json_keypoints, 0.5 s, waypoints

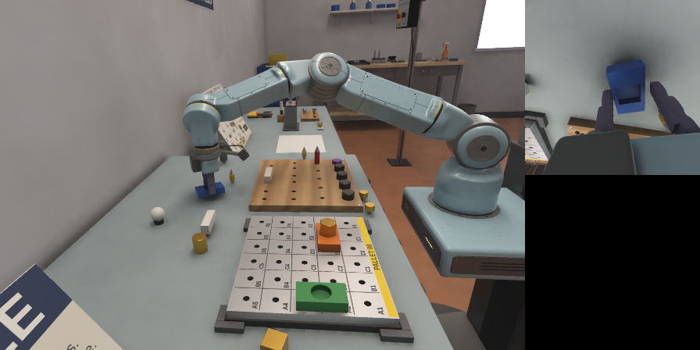R 725 89 14, 0 0 -100, 49 -87 0, 48. Base. Camera 489 820 359, 13 -92 -38, -99 -12 -5
{"arm": {"points": [725.1, 88.9, 133.9, 708.1, 118.7, 13.9, 741.8, 59.2, 13.8]}, "base": [0.0, 0.0, 0.000]}

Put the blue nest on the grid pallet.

{"arm": {"points": [725.9, 86.6, 127.2, 713.0, 109.0, 7.2, 738.4, 64.3, 7.2]}, "base": [0.0, -0.1, 0.000]}
